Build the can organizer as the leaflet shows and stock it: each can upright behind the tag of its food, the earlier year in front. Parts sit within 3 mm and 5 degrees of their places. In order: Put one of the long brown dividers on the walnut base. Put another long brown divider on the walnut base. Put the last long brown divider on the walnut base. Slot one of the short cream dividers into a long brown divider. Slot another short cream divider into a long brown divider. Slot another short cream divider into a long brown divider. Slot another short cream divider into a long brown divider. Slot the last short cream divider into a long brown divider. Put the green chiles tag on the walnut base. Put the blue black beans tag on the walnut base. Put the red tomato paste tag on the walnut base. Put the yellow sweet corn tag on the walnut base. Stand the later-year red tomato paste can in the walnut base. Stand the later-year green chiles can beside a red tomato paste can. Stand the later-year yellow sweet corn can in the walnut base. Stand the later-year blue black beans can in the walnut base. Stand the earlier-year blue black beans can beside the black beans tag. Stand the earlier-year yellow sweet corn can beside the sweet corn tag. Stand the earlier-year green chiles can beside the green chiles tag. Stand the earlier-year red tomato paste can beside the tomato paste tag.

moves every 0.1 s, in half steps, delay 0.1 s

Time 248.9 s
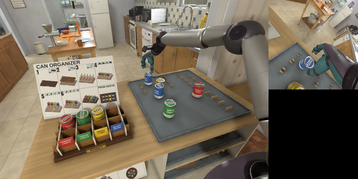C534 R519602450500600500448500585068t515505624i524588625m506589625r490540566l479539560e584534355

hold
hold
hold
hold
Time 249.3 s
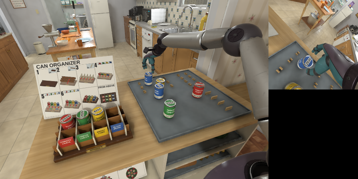C534 R520604451500600500448500585068t515505624i524588625m506589625r490540566l479539560e584535355

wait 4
R501498497
hold
hold
R501514497e506510506
R501528497
R501542497
R501544497
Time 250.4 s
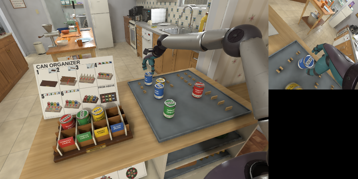C534 R520607451500600500447500585068t515505624i524588625m506589625r490540566l479539560e584537356

R501540497
R501532497
R502522499
hold
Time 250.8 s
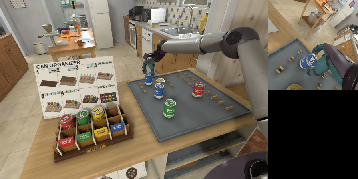C534 R520613451500600500448500585068t515505624i524588625m506589625r490540566l479539560e584538357

hold
Rt500505500i500496500m500495500
R501498497
Ri500495500m500495500
